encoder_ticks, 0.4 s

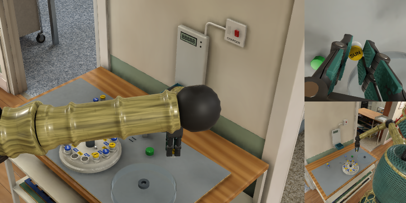R joints 108 53 44 103 -86 -57 -85, 708 -363 97, 0 0 -100, -77 -64 0, 21. Torso joints 703. Base. Camera -396 -1066 1243, 66 48 -58, 60 -80 2
3272,2652,2552,3225,1065,1397,1082,21,703,0,0,2048

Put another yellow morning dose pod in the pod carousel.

3270,2565,2583,3283,1061,1392,1262,16,704,0,0,2048
